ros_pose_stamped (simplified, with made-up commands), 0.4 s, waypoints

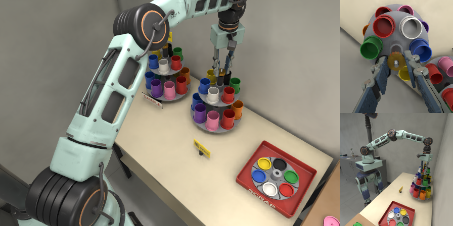R 652 225 287, 0 0 -100, -94 33 0, 31. Base. Camera 114 -249 905, 33 53 -78, 81 -58 -6
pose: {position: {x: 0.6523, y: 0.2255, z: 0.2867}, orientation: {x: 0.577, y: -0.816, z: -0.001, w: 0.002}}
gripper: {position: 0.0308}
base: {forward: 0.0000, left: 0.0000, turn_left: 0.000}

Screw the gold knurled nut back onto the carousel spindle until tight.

pose: {position: {x: 0.6535, y: 0.2247, z: 0.2875}, orientation: {x: 0.381, y: -0.924, z: 0.002, w: 0.001}}
gripper: {position: 0.0442}
base: {forward: -0.0002, left: -0.0002, turn_left: 0.000}
